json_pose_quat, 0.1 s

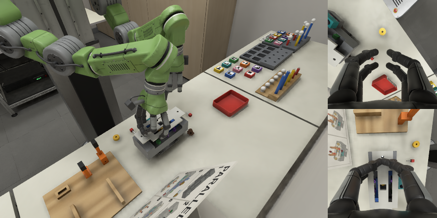R 518 -4 116, 0 -27 -96, -100 0 0, 0, tips 18 -6 144, 18 4 145, -18 46 147, -18 -44 146. L 418 211 123, 0 -1 -100, -72 70 -1, 17, tips 18 17 146, 18 -17 146, -18 -17 147, -18 17 146. Base. Camera 857 -203 582, -56 45 -69, 66 75 -6
{"right": {"position": [0.518, -0.004, 0.116], "rotation": [0.098, 0.700, -0.700, 0.096], "gripper": 0.000, "thumb": [0.018, -0.006, 0.144], "index": [0.018, 0.004, 0.145], "middle": [-0.018, 0.046, 0.147], "ring": [-0.018, -0.044, 0.146]}, "left": {"position": [0.418, 0.211, 0.123], "rotation": [0.001, -0.388, 0.922, -0.004], "gripper": 0.017, "thumb": [0.018, 0.017, 0.146], "index": [0.018, -0.017, 0.146], "middle": [-0.018, -0.017, 0.147], "ring": [-0.018, 0.017, 0.146]}, "base": [0.000, 0.000, 0.000]}

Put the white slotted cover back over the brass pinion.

{"right": {"position": [0.517, -0.005, 0.112], "thumb": [0.018, 0.012, 0.134], "index": [0.018, -0.023, 0.127], "middle": [-0.018, 0.009, 0.140], "ring": [-0.018, -0.008, 0.139]}, "left": {"thumb": [0.018, 0.016, 0.146], "index": [0.018, -0.016, 0.146], "middle": [-0.018, -0.017, 0.146]}}
